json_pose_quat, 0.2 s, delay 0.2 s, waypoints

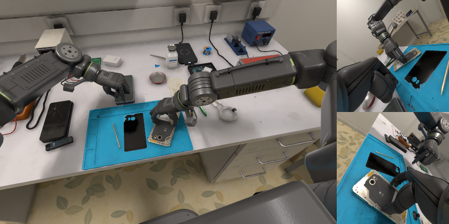R 431 -103 30, 0 0 -100, 56 83 0, 52, tips 13 9 104, 20 71 105, 5 76 106, -8 34 56, -18 33 50. L 542 16 72, -11 -25 -96, 38 88 -27, 0, tips 17 -37 67, 15 -39 104, 5 -36 62, -8 -34 55, -18 -32 50. Base. Head -17 52. Camera 126 -22 498, 58 -18 -79, -29 -96 0
{"right": {"position": [0.431, -0.103, 0.030], "rotation": [0.000, -0.291, -0.957, -0.001], "gripper": 0.052, "thumb": [0.013, 0.009, 0.104], "index": [0.020, 0.071, 0.105], "middle": [0.005, 0.076, 0.106], "ring": [-0.008, 0.034, 0.056], "little": [-0.018, 0.033, 0.050]}, "left": {"position": [0.542, 0.016, 0.072], "rotation": [0.030, -0.202, -0.970, 0.135], "gripper": 0.000, "thumb": [0.017, -0.037, 0.067], "index": [0.015, -0.039, 0.104], "middle": [0.005, -0.036, 0.062], "ring": [-0.008, -0.034, 0.055], "little": [-0.018, -0.032, 0.050]}, "base": [0.000, 0.000, 0.000], "head": [-0.294, 0.910]}

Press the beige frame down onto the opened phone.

{"right": {"rotation": [0.003, -0.291, -0.957, -0.001], "thumb": [0.013, 0.007, 0.104], "index": [0.019, 0.072, 0.105], "middle": [0.005, 0.072, 0.105]}, "left": {"rotation": [0.030, -0.205, -0.969, 0.136], "index": [0.014, -0.040, 0.105], "little": [-0.019, -0.032, 0.052]}, "head": [-0.296, 0.909]}
